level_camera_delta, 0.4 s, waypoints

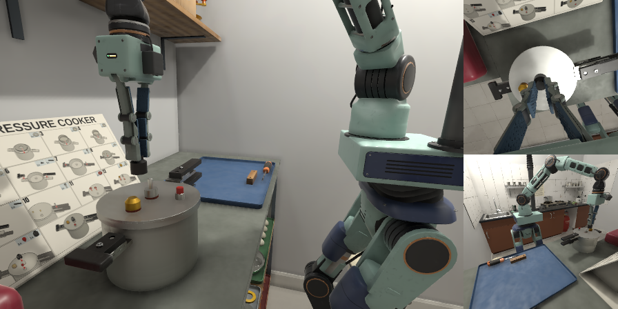R -172 95 440, 0 100 0, 25 0 97, 17. Base. Camera 1124, 0 23 97, 100 -2 0

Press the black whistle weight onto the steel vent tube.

R519506495500500500483
